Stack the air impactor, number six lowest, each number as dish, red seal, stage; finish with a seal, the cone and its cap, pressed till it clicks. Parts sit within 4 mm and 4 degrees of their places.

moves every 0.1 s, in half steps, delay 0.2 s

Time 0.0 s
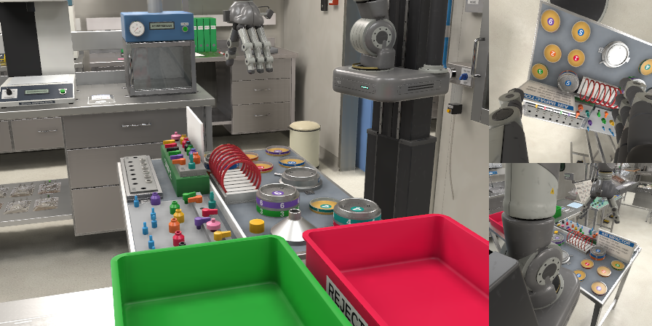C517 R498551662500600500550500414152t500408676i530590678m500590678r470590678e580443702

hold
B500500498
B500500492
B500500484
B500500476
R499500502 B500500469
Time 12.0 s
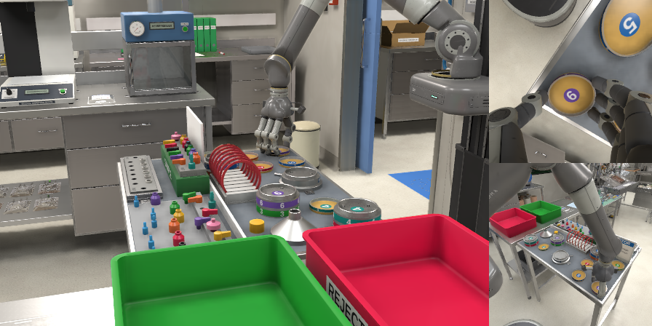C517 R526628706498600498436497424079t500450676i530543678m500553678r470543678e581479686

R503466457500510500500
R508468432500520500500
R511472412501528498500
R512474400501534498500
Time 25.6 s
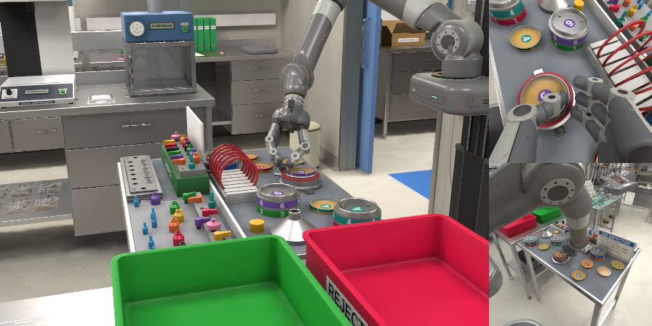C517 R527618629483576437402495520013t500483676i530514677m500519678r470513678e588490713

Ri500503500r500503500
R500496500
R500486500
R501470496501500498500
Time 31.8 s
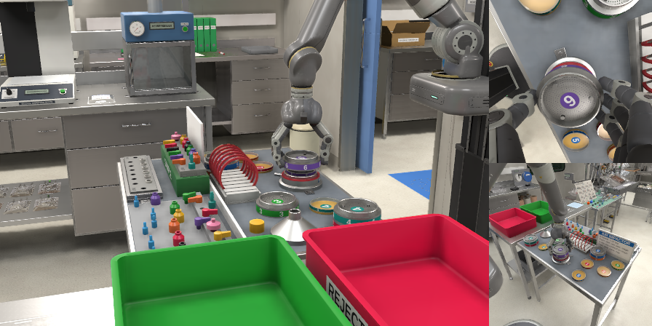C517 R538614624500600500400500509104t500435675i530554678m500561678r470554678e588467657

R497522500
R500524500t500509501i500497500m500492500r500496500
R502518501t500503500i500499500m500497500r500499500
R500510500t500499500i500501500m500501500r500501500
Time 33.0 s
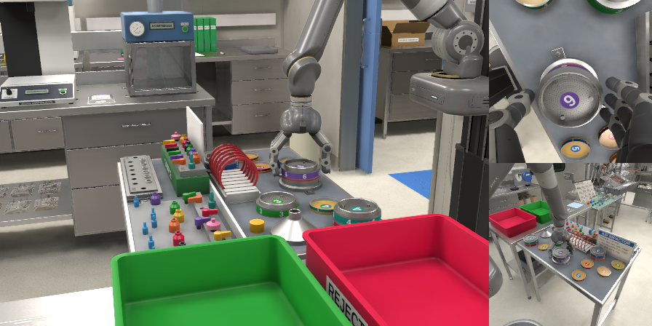C517 R537621624500600500400500509122t500426676i530568678m500571678r470568678e584470656

hold
R502490501
R502478501
R500466503
R498462509
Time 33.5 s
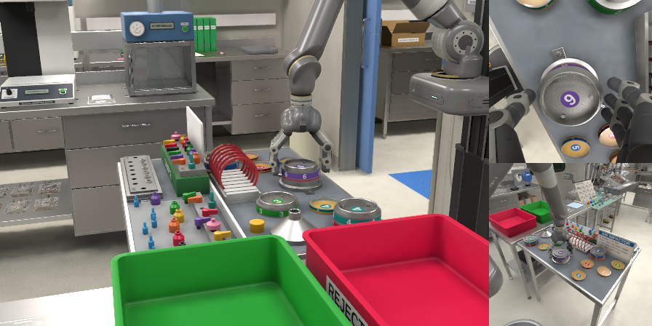C517 R538619624500600500400500509119t500428676i530569678m500570678r470570678e585470656

R496466530
R494474553498502499500
R494488579498510499500
R495500597500520500500t500505500i500495500m500495500r500495500e510494549
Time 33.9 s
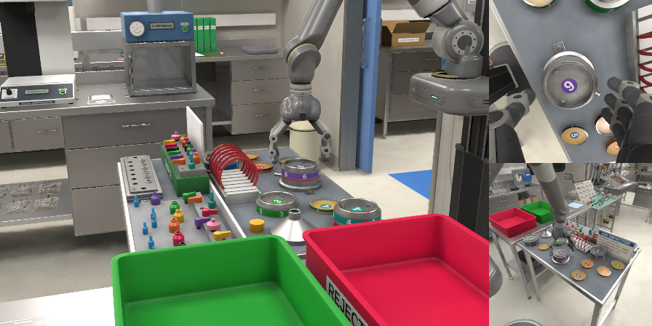C517 R537612629500600500400500509119t500428676i530569678m500570678r470570678e589465659

R497510604502528501500t500512500i500489500m500488500r500489500e507498546
R497516604502534501500t500507501i500496501m500497501r500497501
R498524600502534501500t500500501i500497500m500498500r500498500
R501532595502532501500t500504500i500496500m500496500r500496500
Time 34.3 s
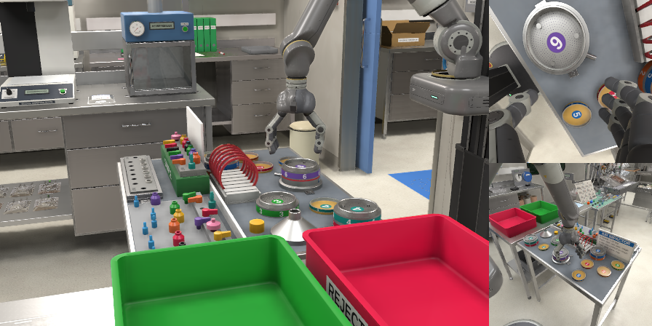C517 R536612650499600500403499525106t500434676i530563678m500563678r470563678e592464669

R503536581502528501500t500505501i500494500m500494500r500494500
R502536562502522501500t500501500i500497500m500498500r500498500
R502532537502512501500t500503500m500498500r500498500
R500524516t500501500i500498500
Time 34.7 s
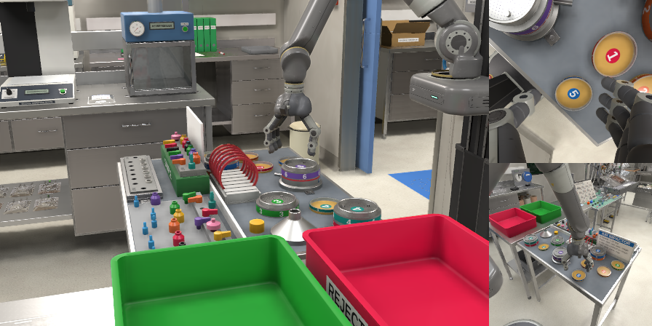C517 R536619669499600500412499547099t500437677i530559678m500559678r470559678e590467676

R499512504502502501500t500511500i500493500m500493500r500493500
Rt500502500i500499500m500499500r500499500
R500500500500500500500t500500499i500502500m500501500r500501500
hold
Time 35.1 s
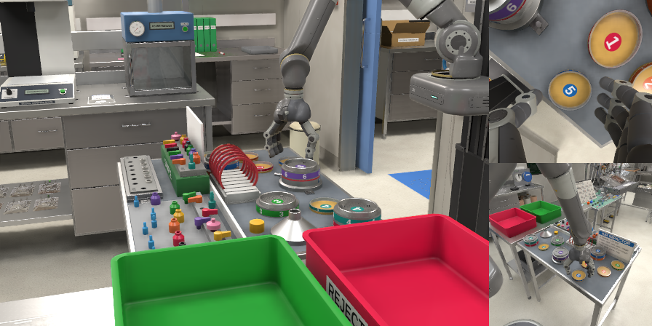C517 R535624673498600501414498551091t500442677i530555678m500556678r470556678e587470678

hold
R501508498
R501516498
R500520500
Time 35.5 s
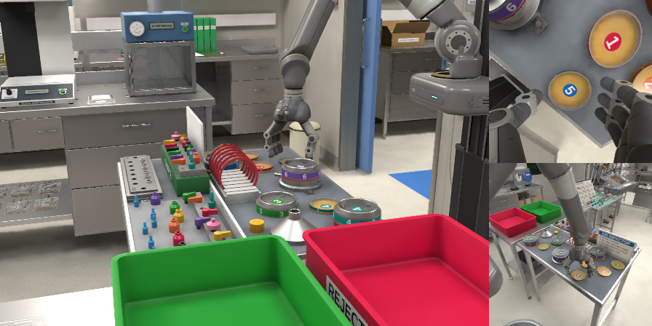C517 R535624673498600501414498551095t500440676i530558678m500558678r470558678e587470678

R497518500t500504500i500496500m500496500r500496500
R498512499t500512500i500488500m500488500r500488500
R501506498i500488500
Rt500510500i500490500m500490500r500490500
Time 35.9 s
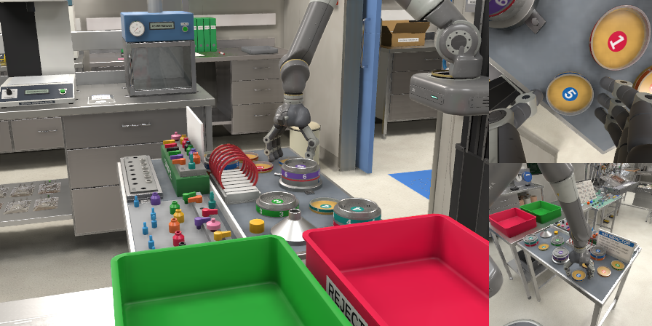C517 R535628673498600501414498551091t500442676i530556678m500556678r470556678e584472678

Rt500498500m500501500
Rt500502500i500501500m500498500r500500499
R500502500t500506500i500500499m500496500r500500499
Rt500510499i500498499m500493499r500498499
Rt500510499r500497500
R500498500t500510499i500496500m500491499r500496500
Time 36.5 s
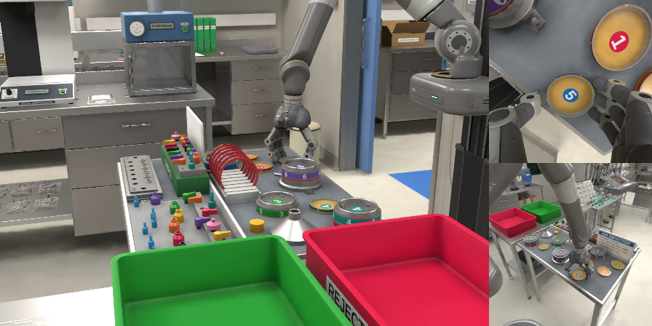C517 R535629673498600501414498551079t500448676i530545678m500551678r470545677e584473678

R500488500t500510499i500496500m500489499r500496500
R501476496m500488499r500496500
R502458478t500510499
R501442457
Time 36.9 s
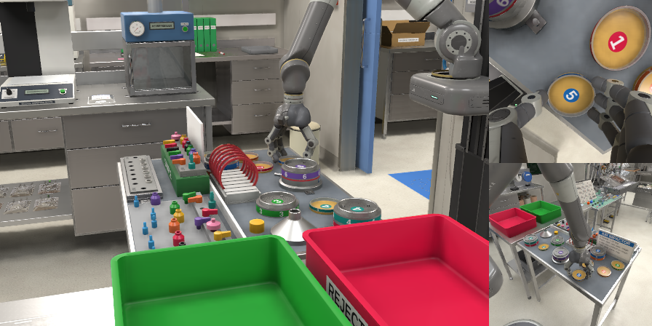C517 R535627673498600501414498550078t500450676i530542677m500551678r470543677e584472677

R502436433500494500500
R506438415500488500500e534464466
R504444404500480500500
R502454400501472498500
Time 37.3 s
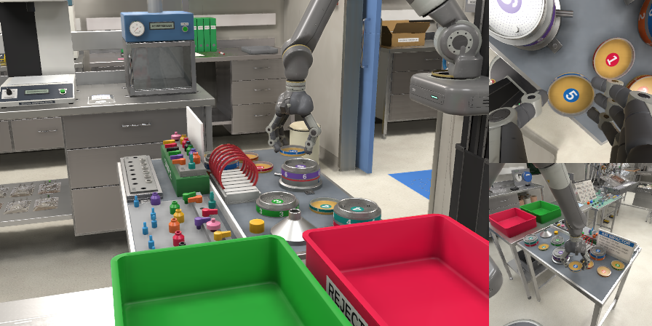C517 R536615661498600501412498548078t500450676i530542677m500551678r470542678e591465672

R503468396501470498500
R503480393500472500500
R501496404498476499500
R502510423498480499500
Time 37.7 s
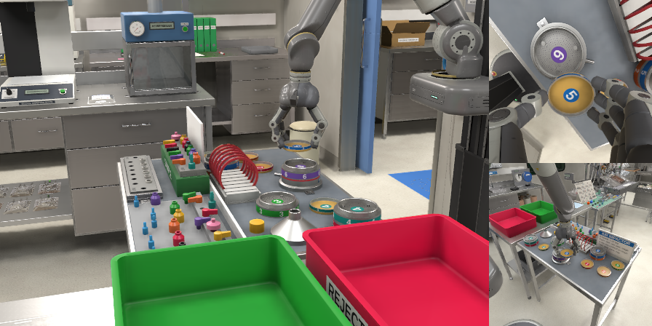C517 R537606639498600501404497529078t500450676i530542677m500551678r470542678e596460664

R501520453
R500520477499496502500
R501514493
hold
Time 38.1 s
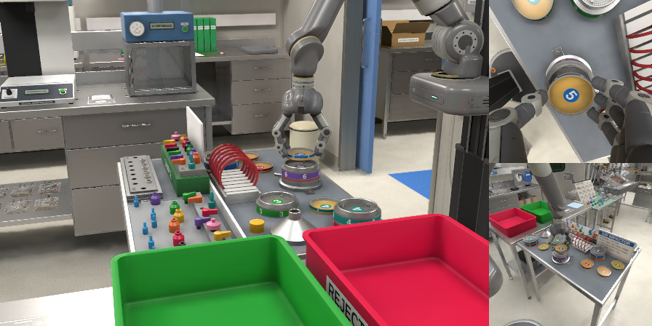C517 R538608624498600501402498518078t500450676i530542677m500551678r470542678e593462656

hold
hold
R503506502
R504512501
R503514500
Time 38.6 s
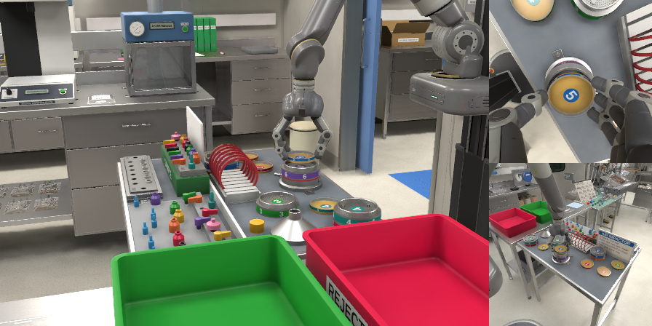C517 R538609624497600500402497517078t500450676i530542677m500551678r470542678e592463656

R500514500t500508500i500498500m500491500r500498500
R502512501t500503500i500499500m500497500r500499500
R500508500t500499500i500501500m500501500r500501500
Rt500498500i500502500m500502500r500502500
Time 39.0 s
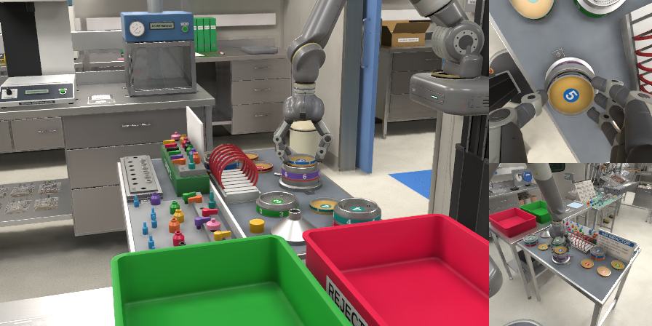C517 R538612624497600500402497517078t500450676i530542677m500551678r470543678e591464655

R500500500t500497500i500504500m500503500r500504500
Rt500496500i500505500m500504500r500505500
Rt500491500i500513500m500508500r500513500
Rt500493500m500505500
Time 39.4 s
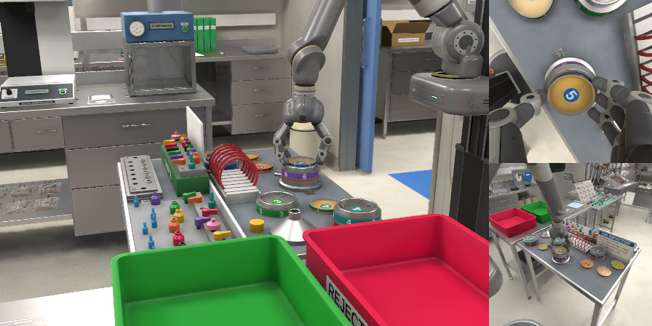C517 R538613624497600500402497517083t500448676i530544677m500554678r470544678e590465655

Rm500501500
R500498500
R500490500
R500478500
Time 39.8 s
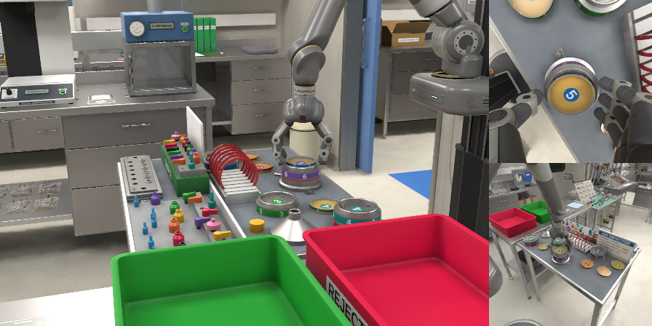C517 R538613624497600500402497517095t500441676i530556678m500559678r470556678e590465655

R498460496504500501500
R492446491509500505500t500505500i500495501m500496500r500495501e531476486
R477446477517498511500t500513500i500487501m500488500r500487501e530480462
R469458465526498515500t500512500m500488500r500488500e521492435
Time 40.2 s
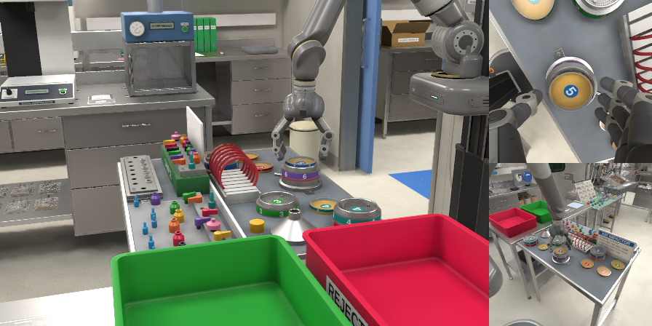C517 R538608624497600501402497517095t500440676i530557678m500558678r470557678e593462655

R459472455530498516500t500511500i500488500m500488500r500488500
R452482452532496518500t500511500i500488500m500488500r500488500
R447492451532496520500t500511500i500488500m500488500r500488500
R447498451531498522500t500512500i500487500m500488500r500487500
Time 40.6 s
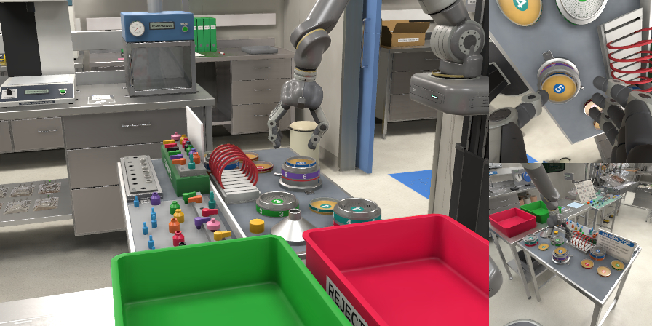C517 R532599617487598517402484515071t500452676i530544678m500546678r470544678e598460643

R447504451532498520500t500512500i500487500m500488500r500487500
R446510452532496520500t500512500i500489500m500488500r500488500
R445514454532496520500t500512500i500494500m500494500r500494500
R445516457532496520500t500506500i500496500m500494500r500496500
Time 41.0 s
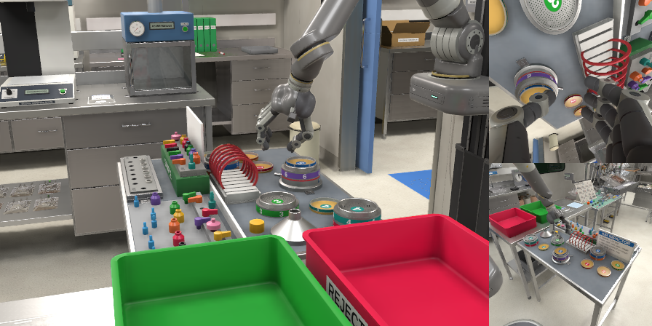C517 R520597607473588538406468507044t500464676i530529679m500532678r470529679e596469624

R445520457532496520500t500502500i500499500m500499500
R444522458532496520500t500503499i500497499m500497499r500497499
R443524463532496520500t500501500i500499500m500499500r500499500
R442526467530496521500t500504499i500498499m500498499r500498499
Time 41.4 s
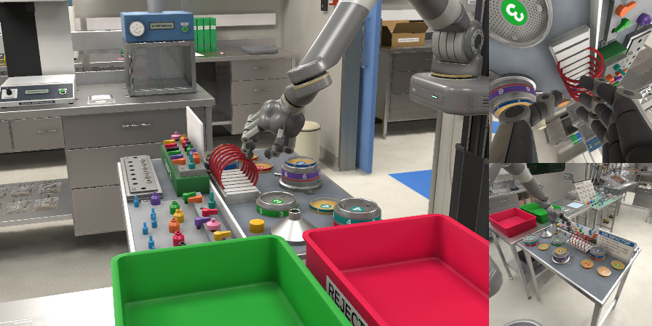C517 R508600598460572556411454496027t500474676i530522679m500524678r470522679e593485605

R444526474525496517500t500506498i500497499m500497499r500497499
R450526483520496513500t500501500i500501500m500499500r500501500
R463522499511496509500
R477516507505498504500
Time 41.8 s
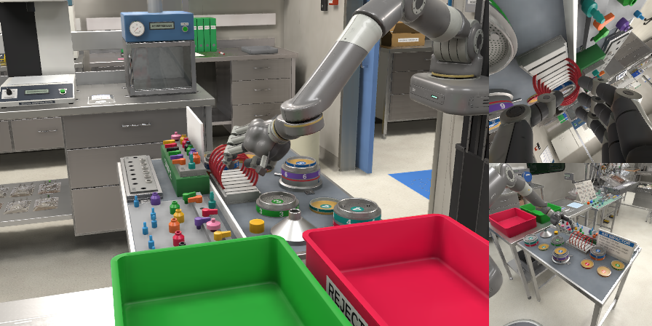C517 R495604591451553569418445484021t500477675i530520678m500522677r470520678e592509591

R489506507i500501500r500501500
hold
hold
hold
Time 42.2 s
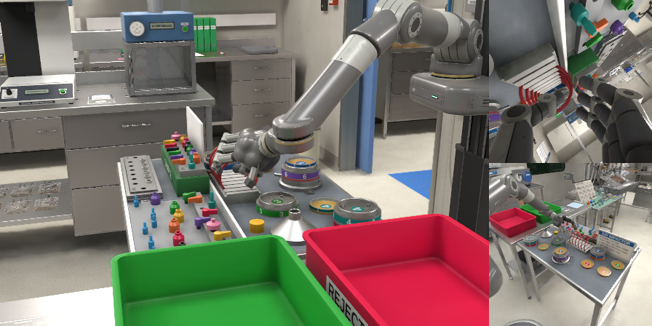C517 R489608591448547571420443480022t500477676i530522678m500522678r470521678e590518590

R495504506
R487510513
R485512519
R485512519t500504500i500496500m500496500r500496500
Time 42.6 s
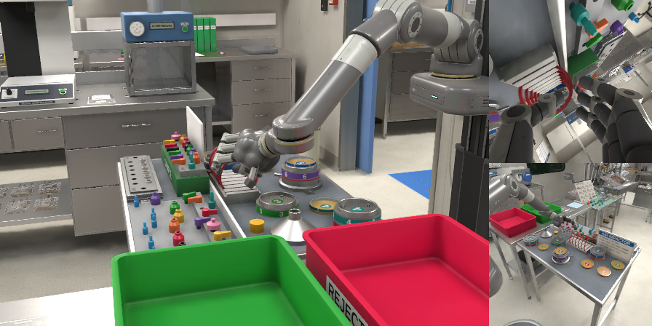C517 R489608591448547571421443480022t500477676i530522678m500522678r470522678e590518590

R488510516
R492508514t500504500i500495500m500495500r500495500
R494506511t500504500i500495500m500495500r500495500
R495504506t500504500i500495500m500495500r500495500
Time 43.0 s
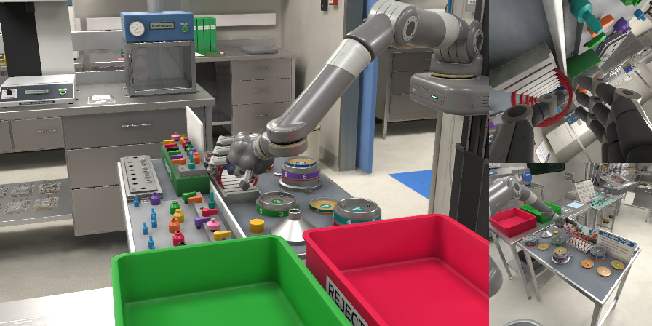C517 R486611595448547571420443480017t500479676i530519678m500519678r470519678e588521591

Rt500504500i500495500m500495500r500495500
Rt500504500i500495500m500495500r500495500
Rt500504500i500495500m500495500r500495500
Rt500504500i500495500m500499500r500495500
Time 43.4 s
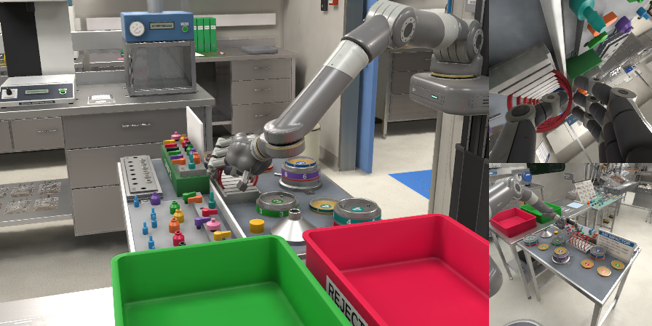C517 R485612596448547571421443480007t500484676i530514678m500514678r470513678e587521592

Rt500501500i500500499m500499500r500500499
Rt500504498i500499499m500497498r500499499
R502498501t500507496i500498498m500494497r500498498
R502488501t500508496m500493497
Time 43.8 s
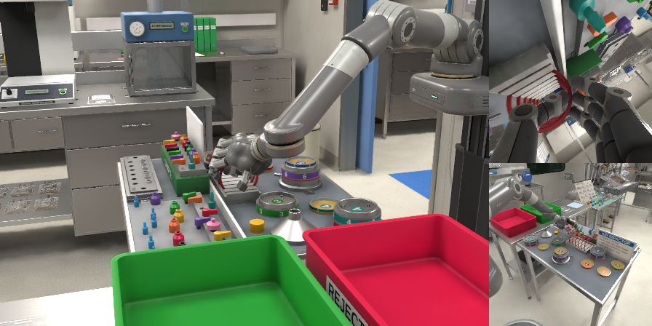C517 R485612596448547571421443480003t500486676i530509678m500513679r470508678e587521592

R500474500i500497499r500497499
R500456500498498499500t500506498
R504442501495494496500m500492497e505432517
R513446503490488490500
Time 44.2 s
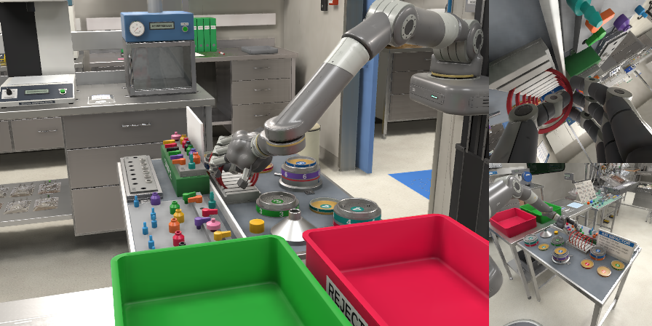C517 R485609596448547571421443480001t500488674i530507676m500512678r470507676e588519592

R522460505484484482500
R528472504482480478500
R530480504480478477500
R533488506480478477500
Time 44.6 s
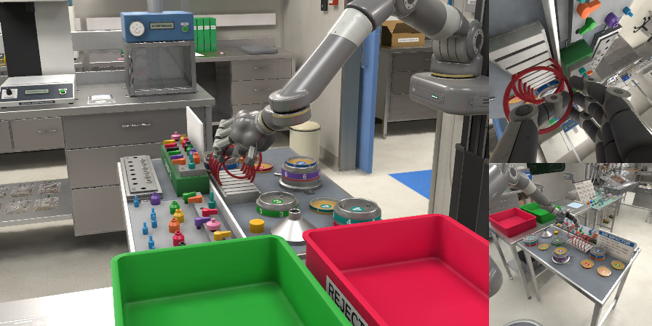C517 R487599596446556563418447477001t500488675i530506676m500512678r470506676e590500598

R531490509479478478500
R531494509479478478500
R531496512480478477500
R531498512480478477500
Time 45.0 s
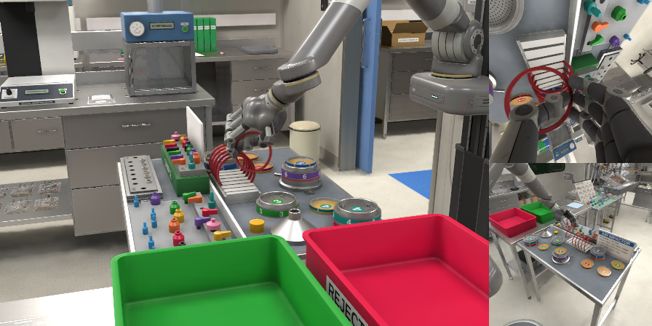C517 R494596597447573544415457469001t500488675i530506676m500512678r470505676e592482611

R530498514479478475500
R529500515479478475500
R529500515479478475500
R529502515479478475500
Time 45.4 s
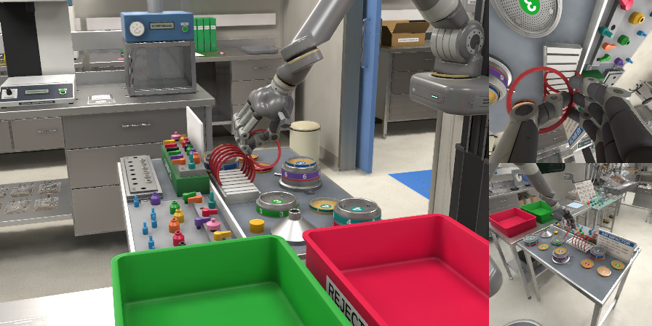C517 R502596599455586524415467460001t500488675i530506676m500512678r470505676e592471627

R528504517480478477500
R525504517480478477500
R525504517479478475500
R526506518479478475500
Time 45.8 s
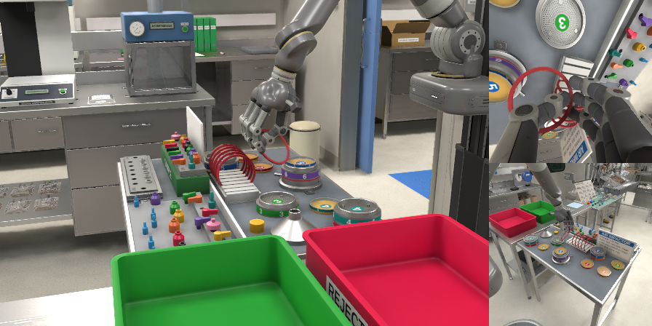C517 R508596602468595504418475449001t500488675i530506676m500512678r470505676e590466644

R525506520479478475500
R525508520479478475500
R525508520479478475500
R525508520479478475500
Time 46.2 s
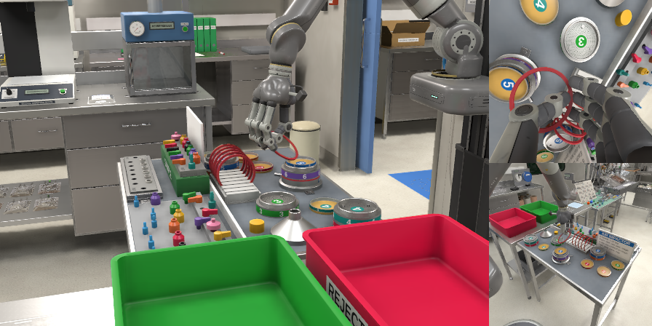C517 R515597605486598486423480439001t500488675i530506676m500512678r470505676e586468663

R524508519479478475500
R524510519479478475500e472562575
R522512520479478475500e472566567
R522512520477478477500e475564551
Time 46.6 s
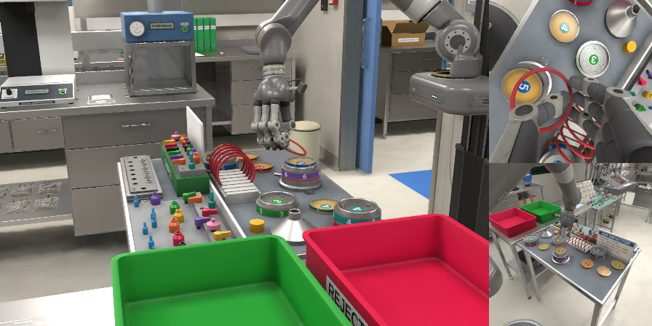C517 R521598609506596471431483429001t500488675i530506676m500512678r470505676e581477680

R524514519479478478500e476562540
R524516519483480479500
R521518519486484482500
R516520515490490490500
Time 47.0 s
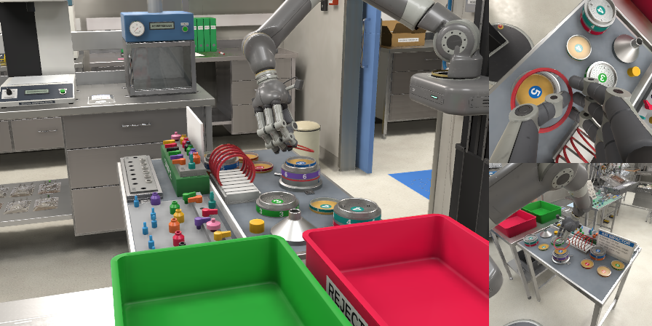C517 R526601613527587459441482421001t500488675i530506676m500512678r470505676e575490692

R511520509495494493500
R508512503
hold
hold
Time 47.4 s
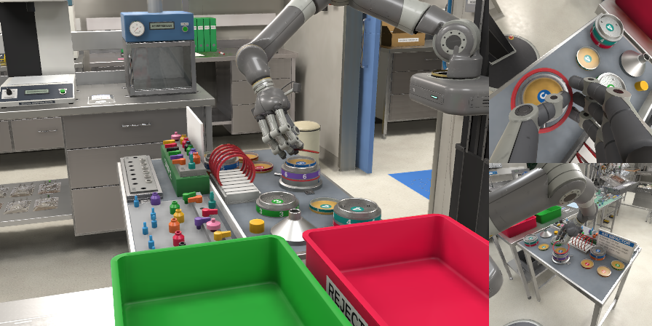C517 R530604616539581456447481418001t500488675i530506676m500512678r470505676e573498695

hold
R501506498500500503500t500505498m500491497
R504514498499502504500
R504520498
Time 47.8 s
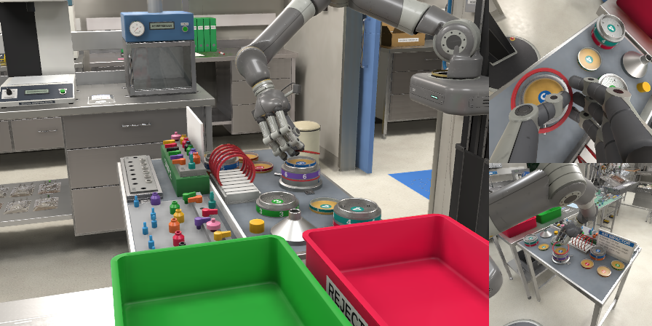C517 R531605616540581456447481418001t500488675i530506676m500512678r470505676e572498695

R502520501499500502500
R500516500
R500512500t500504498m500493497
R498508499t500501499m500498499
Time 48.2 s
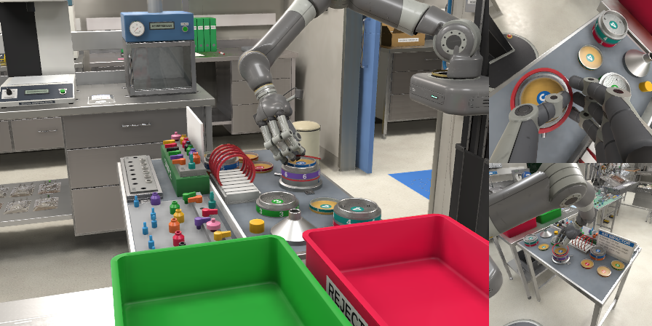C517 R531609616538581455447479418001t500488675i530506676m500512678r470505676e572500696

R497504498t500499500i500501500m500501500r500501500
R498502496t500498500i500503500m500502500r500503500
Rt500497500i500504500m500503500r500504500
Rt500496500i500505500m500504500r500505500
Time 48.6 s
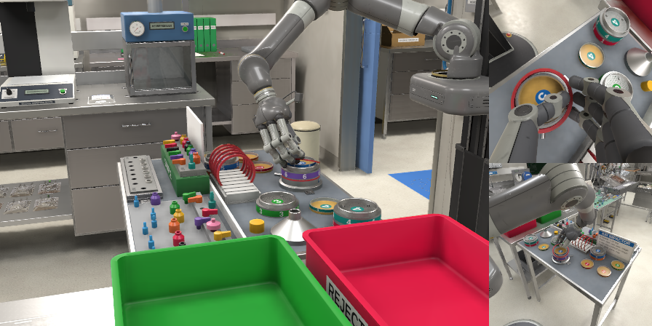C517 R531611616538581455447479418003t500487675i530506676m500513679r470506676e571501696

Rt500491500i500511501m500507499r500511501
Rt500492501i500511502m500506500r500511502
Ri500509502m500504500r500509502
R500498500
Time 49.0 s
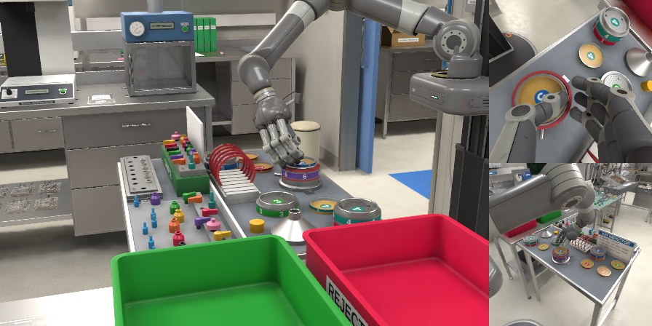C517 R531611615538581455447479418012t500483675i530512676m500518678r470512676e571501696

R500488500
R499478502t500499500
R497470510i500501500r500501500
R490466523t500496500i500504500m500504500r500505500
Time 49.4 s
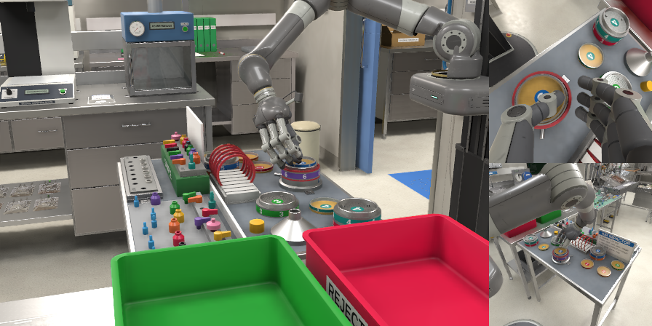C517 R531610615538581455447479418021t500477676i530520678m500521678r470520678e572500696

R476468550t500488500i500513500m500512500r500513500
R463476573t500480500i500520500m500520500r500520500
R454484588t500474500i500522500m500522500r500522500
R449492594t500472500i500525500m500525500r500525500
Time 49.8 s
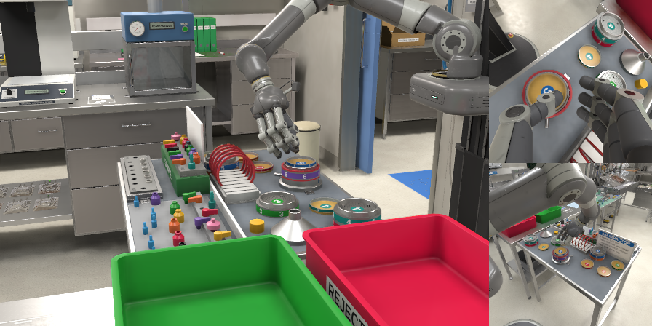C517 R528603621537581455447479418029t500473676i530525678m500526678r470526678e574497698

R446498595506494502500t500471500i500528500m500527500r500528500e491524505
R444502594515486504500t500477500i500524500m500524500r500524500e483524486
R442504589521480506500t500484499m500515499
R442508587525476507500t500492499
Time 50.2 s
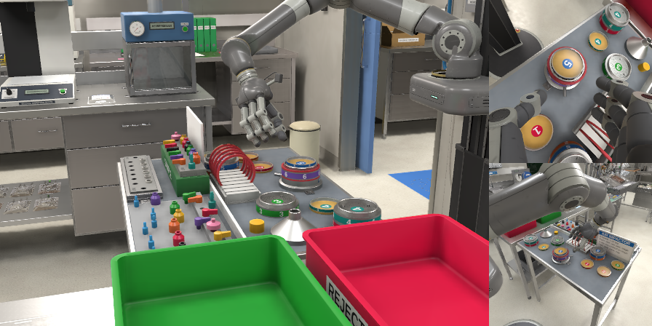C517 R517601641537582457448480417089t500443677i530555679m500555679r470556679e574500701

R439514587528474507500
R440518583528476507500
R444524571522480507500
R454528558518484506500
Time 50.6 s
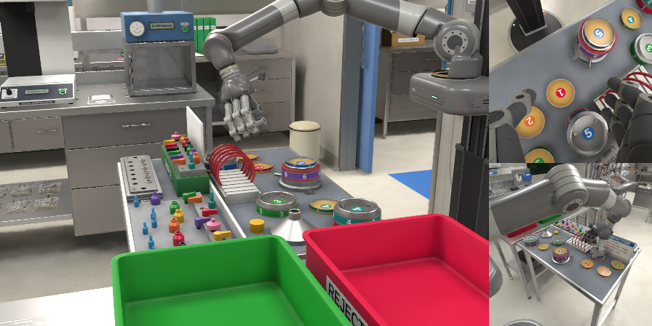C517 R504603662539589477463492407118t500429676i530570678m500570678r470570678e568506693

R470528538512490504500
R485524516
R495514506
R499504502
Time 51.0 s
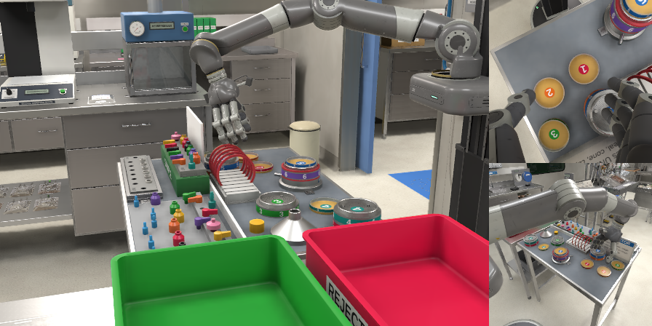C517 R494608675537593492474502403119t500428676i530570678m500570678r470570678e563516685

hold
hold
hold
R500508500
